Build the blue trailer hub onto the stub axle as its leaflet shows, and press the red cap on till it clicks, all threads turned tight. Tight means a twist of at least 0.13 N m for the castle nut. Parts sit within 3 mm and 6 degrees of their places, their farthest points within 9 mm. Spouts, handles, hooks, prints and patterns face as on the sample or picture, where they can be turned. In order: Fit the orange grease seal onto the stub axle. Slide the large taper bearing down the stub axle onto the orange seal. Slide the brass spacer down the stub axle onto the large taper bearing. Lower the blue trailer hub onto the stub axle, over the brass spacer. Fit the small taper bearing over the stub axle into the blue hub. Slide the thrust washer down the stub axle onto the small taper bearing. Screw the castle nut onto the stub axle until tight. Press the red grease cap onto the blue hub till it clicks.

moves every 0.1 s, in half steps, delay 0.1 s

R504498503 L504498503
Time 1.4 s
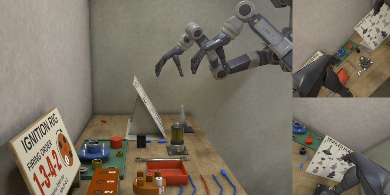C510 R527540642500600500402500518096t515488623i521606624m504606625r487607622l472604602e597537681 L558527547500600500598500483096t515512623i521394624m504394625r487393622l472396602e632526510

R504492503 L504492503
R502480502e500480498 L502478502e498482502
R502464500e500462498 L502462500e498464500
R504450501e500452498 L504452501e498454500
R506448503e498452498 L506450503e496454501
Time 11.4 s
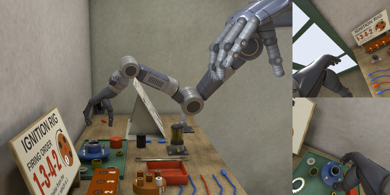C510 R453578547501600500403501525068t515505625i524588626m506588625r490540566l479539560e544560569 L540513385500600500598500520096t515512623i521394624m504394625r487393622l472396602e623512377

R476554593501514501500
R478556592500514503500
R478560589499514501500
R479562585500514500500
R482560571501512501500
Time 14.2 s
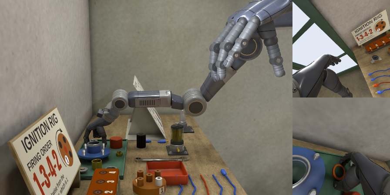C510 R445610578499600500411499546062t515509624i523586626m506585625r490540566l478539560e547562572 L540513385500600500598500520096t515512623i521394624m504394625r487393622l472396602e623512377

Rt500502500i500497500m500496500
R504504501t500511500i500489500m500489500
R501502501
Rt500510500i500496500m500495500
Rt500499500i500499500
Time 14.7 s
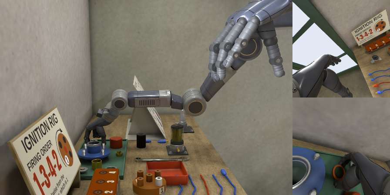C510 R445610578500600500411500546049t515513625i523577626m506576625r490540566l478539560e547561572 L540513385500600500598500520096t515512623i521394624m504394625r487393622l472396602e623512377

R503502503t501505499i500497499m500497499r500500499l501500499
Rt501511499i500493499m500493499r500500497l501500497
Rt501516498i500492499m500492498
Rr500500497l501500497
Rt501518497i499492499m500492498r500500497
Rl500500498
Rr500500497l500500498
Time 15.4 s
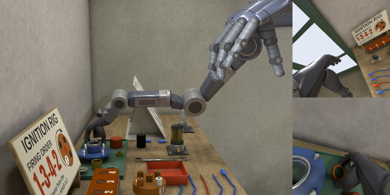C510 R445610578500600500411500546046t515514624i524575625m506575625r490540561l479539555e547561572 L540513385500600500598500520096t515512623i521394624m504394625r487393622l472396602e623512377

Rl500500498
Rr500501497l500501498
R503498503
R503484503500502500500e496494507
R503466503500504500500r499501499l500501498e494492508
R510440502500506500500e496494507
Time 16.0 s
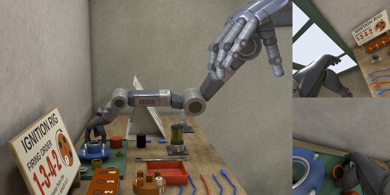C510 R445608579500600500412500547046t515515624i524575625m506575625r490541557l479540552e547561573 L540513385500600500598500520096t515512623i521394624m504394625r487393622l472396602e623512377

R523424503500508500500
R547420508500510500500m500491498r500501499
R571428509500510500500
R586440511499508499500
R595450514499508499500
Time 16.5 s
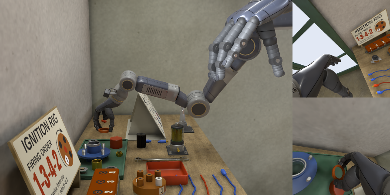C510 R456589580499600500416499554046t515515624i524575625m506575625r490542556l478541551e552564575 L540513385500600500598500520096t515512623i521394624m504394625r487393622l472396602e623512377

R599456515499508499500
R602460515500508497500
R602462515501508499500e548524498
R599462515500508500500
R600464519499508499500
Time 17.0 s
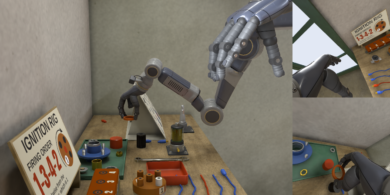C510 R483577584499600500420499560046t515515624i524575625m506575625r490542556l478541551e566572574 L540513385500600500598500520096t515512623i521394624m504394625r487393622l472396602e623512377

R600466525500510497500
R596468535500510497500
R593472543500508497500
R590476555499508499500
R586480564499508499500
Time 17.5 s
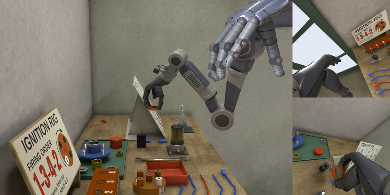C510 R511568594499600500426500567046t515515624i524575625m506575625r490542556l478541551e579577571 L540513385500600500598500520096t515512623i521394624m504394625r487393622l472396602e623512377

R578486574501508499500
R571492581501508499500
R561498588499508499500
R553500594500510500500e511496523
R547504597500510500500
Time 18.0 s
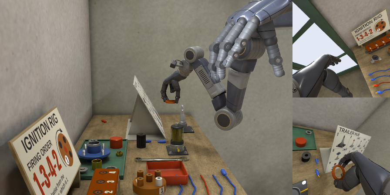C510 R529566616500600499432500573046t515515624i524575625m506575625r490542556l478541551e584577573 L540513385500600500598500520096t515512623i521394624m504394625r487393622l472396602e623512377

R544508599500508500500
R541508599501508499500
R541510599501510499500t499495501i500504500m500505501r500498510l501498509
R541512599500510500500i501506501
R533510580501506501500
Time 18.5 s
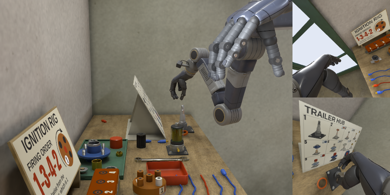C510 R541569643500600499438501578035t515523624i523572625m506572625r490540564l479539558e584575582 L540513385500600500598500520096t515512623i521394624m504394625r487393622l472396602e623512377

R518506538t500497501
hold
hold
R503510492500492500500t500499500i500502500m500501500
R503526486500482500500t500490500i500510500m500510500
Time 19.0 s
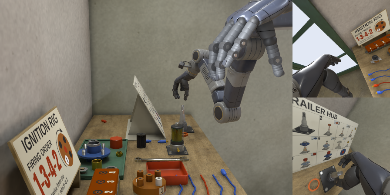C510 R543570647500600500437500578040t515519624i524574625m506574625r490540566l479539560e585574582 L540513385500600500598500520096t515512623i521394624m504394625r487393622l472396602e623512377

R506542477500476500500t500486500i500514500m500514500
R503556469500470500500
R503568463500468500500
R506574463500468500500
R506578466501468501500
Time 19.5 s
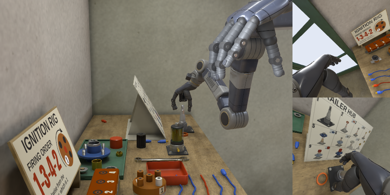C510 R543586639500600500418500558067t515506624i524588625m506588625r490540566l479539560e590579569 L540513385500600500598500520096t515512623i521394624m504394625r487393622l472396602e623512377

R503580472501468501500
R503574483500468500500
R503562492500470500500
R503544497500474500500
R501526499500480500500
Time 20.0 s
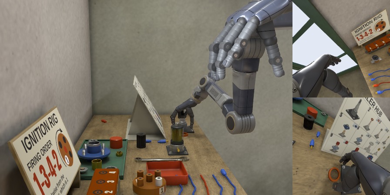C510 R544604634500600500405500532068t515506624i524588625m506588625r490540566l479539560e592580561 L540513385500600500598500520096t515512623i521394624m504394625r487393622l472396602e623512377

R501512501500488500500
R501502501
hold
hold
R503512503t500501500
R503522503t501506500i500498500m500498500r500500499l500500499
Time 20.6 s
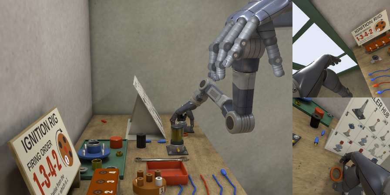C510 R544606634500600500404500527068t515506624i524588625m506588625r490540566l479539560e592580562 L540513385500600500598500520096t515512623i521394624m504394625r487393622l472396602e623512377

R503526503t500502500r500499500l500499500
R503522503t500505500i500497500m500497500r500500499l500500499
R501516501t500499500i500499500m500499500r500500501l500500501
R501510501t500498500
hold
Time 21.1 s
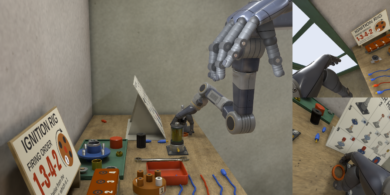C510 R544612635500600500404500527061t515510625i524585625m506586625r490540566l479539560e592580561 L540513385500600500598500520096t515512623i521394624m504394625r487393622l472396602e623512377

R503502500
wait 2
Rt500503500i500496500m500496500
R501502501t500511500i500488500m500488500
Rt500505500i500497500m500498500r500500499l500500499
Rt501512499i499495500m500496500r500500497l501500497
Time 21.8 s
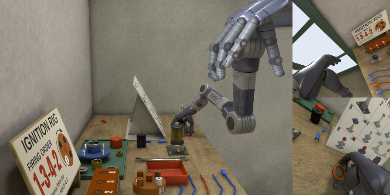C510 R544612635500600500404500527051t515513625i524579626m506579625r490540566l478539560e592580561 L540513385500600500598500520096t515512623i521394624m504394625r487393622l472396602e623512377

Rt501518497i499493499m500494498
Rr500500497l501501497
Ri499490499m500491499r500500497l501500497
Rr500500497l501500498
Rr500500497l500500498
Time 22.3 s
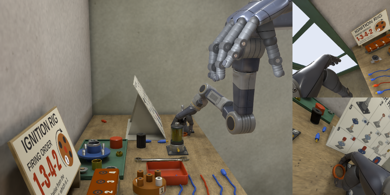C510 R544612635500600500404500527046t515518624i524578625m506579625r490540562l479540556e592580561 L540513385500600500598500520096t515512623i521394624m504394625r487393622l472396602e623512377

R501500501t501515498m500492498r500500497l500500498
R501488501
R501470501i499492499r500501497l500501498
R503446503500508500500
R501428501499516501500
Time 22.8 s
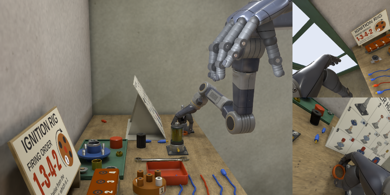C510 R544607635500600500404500528046t515517624i524577625m506578625r490541558l479540552e592580562 L540513385500600500598500520096t515512623i521394624m504394625r487393622l472396602e623512377

R501416501499522501500r500501499l500501499
R501408501500528500500
R501406501500530500500
R503408506499530499500r499501499l500501499e490490547
R504414524499530499500e487484564
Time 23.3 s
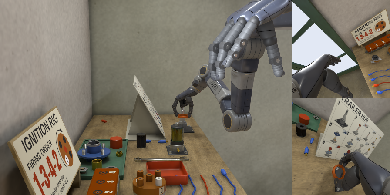C510 R544584635500600500413500550046t515517624i524577625m506578625r490542556l478541551e589579570 L540513385500600500598500520096t515512623i521394624m504394625r487393622l472396602e623512377

R505428548500530500500
R508456571499528501500
R509482584499528501500
R509506578500530500500
R505524559501530499500
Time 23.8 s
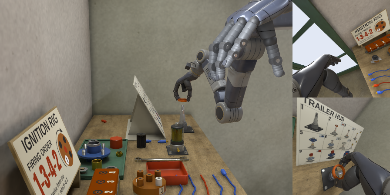C510 R545571651500600499431500572046t515517624i524577625m506578625r490542556l478542551e585573585 L540513385500600500598500520096t515512623i521394624m504394625r487393622l472396602e623512377

R504528533501524499500
R503522511503518500500
R503514503501510501500
R503504500
hold
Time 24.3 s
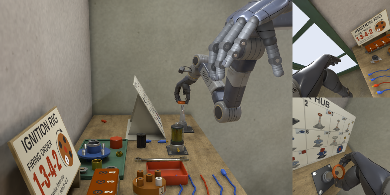C510 R546576657500600500444500583046t515517624i524577625m506578625r490542556l478542551e585574583 L540513385500600500598500520096t515512623i521394624m504394625r487393622l472396602e623512377

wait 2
Rt500516497r500501500
R501506499
R501518499
R503530500
R501538501
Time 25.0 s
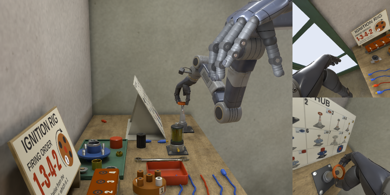C510 R546579657500600500444500583046t514517624i524577625m506578625r490543556l478542551e585575581 L540513385500600500598500520096t515512623i521394624m504394625r487393622l472396602e623512377

R501548501
R501556499
R501558499
R503550500
R503542500
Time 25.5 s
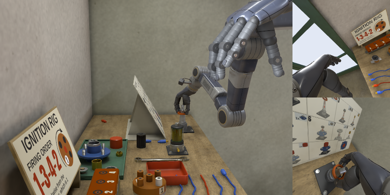C510 R546591657500600500444500583046t514517624i524577625m506578625r490543556l478542551e587577575 L540513385500600500598500520096t515512623i521394624m504394625r487393622l472396602e623512377

R501534499
R500524500
R501514501
R501508501
hold
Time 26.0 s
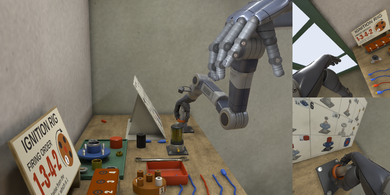C510 R546600657500600500444500583046t514517624i524577625m506578625r490543556l478542551e588578571 L540513385500600500598500520096t515512623i521394624m504394625r487393622l472396602e623512377

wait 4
R503502500
hold
hold
Rt501512498i500494499m500495499
Rt500504500i500498500m500498500
Rt500499500i500501500m500501500
Rt500498500i500502500m500502500
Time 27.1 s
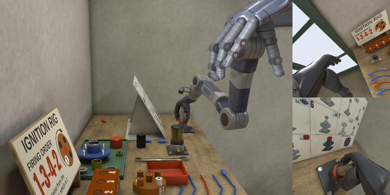C510 R546600657500600500444500583048t514516624i524579626m506579625r490543556l478542551e588578571 L540513385500600500598500520096t515512623i521394624m504394625r487393622l472396602e623512377

Rt500497500i500503500m500503500
Rt500496500i500504500m500504500
R501500501t500496500i500502500m500502500
Rr500499502l500499501
Rt501499500r500498506l501498505
Rr500499504l501497505
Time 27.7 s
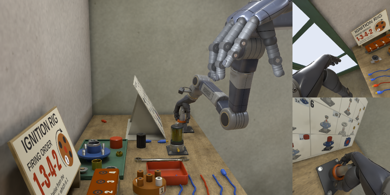C510 R546600657500600500444500583057t514511624i524582626m506583625r490542558l478541552e588578571 L540513385500600500598500520096t515512623i521394624m504394625r487393622l472396602e623512377

R501496501r500497504l501498505
R501486501r500498504l500499504
R501478501l500501503
R503484500l501500502
R503494500r500501501l501500501
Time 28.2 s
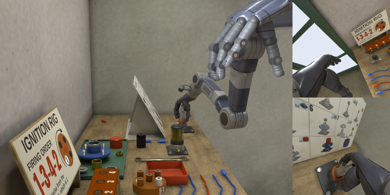C510 R546597657500600500444500583057t515511624i524582626m506583625r490539564l479539559e588578572 L540513385500600500598500520096t515512623i521394624m504394625r487393622l472396602e623512377

Rr500501501
Rr500501501
Rt500504500i500496500m500496500
R501498501t500512500i500488500m500488500r500500501
Rt500508500i500492500m500492500
Rt501511499i499495499m500496499r500500499
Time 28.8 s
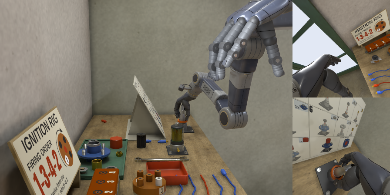C510 R546597657500600500444500583039t515519624i524573626m506574625r490540566l479539559e588578572 L540513385500600500598500520096t515512623i521394624m504394625r487393622l472396602e623512377

Rt500501500i500497500m500497500r500501500
Rt500502500r500500501
Rt500512498i499493499m500493499r500500499l500500499
Rt500501500i500499500m500499500r500500501l500500501
Rr500500501l500500501
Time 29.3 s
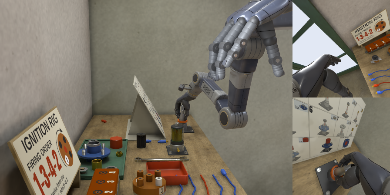C510 R546597657500600500444500583027t515527624i523568625m506568625r490540565l479539559e588578572 L540513385500600500598500520096t515512623i521394624m504394625r487393622l472396602e623512377

Rr500500501
hold
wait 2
R501504501
R501508501
R501512499
